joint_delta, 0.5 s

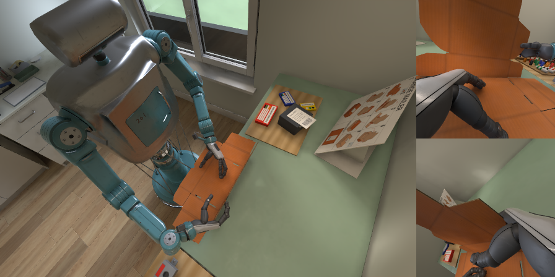R joints 19 14 4 76 85 -70 26, 504 -152 885, -12 99 -3, 90 9 -43, 52, tips 15 14 124, 21 79 126, 4 83 126. L joints 11 25 -50 98 15 -19 70, 384 -20 778, -1 -80 -59, -100 2 -2, 96, tips 15 12 123, 21 -106 124, 9 -108 125. Torso joints 331. Base. Camera 655 -280 1638, -36 41 -84, 87 47 -15

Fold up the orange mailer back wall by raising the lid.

R445515512539556445179497t500500500i500501500m500494499 L506501492493511487503500t500500500i500500500m490508501
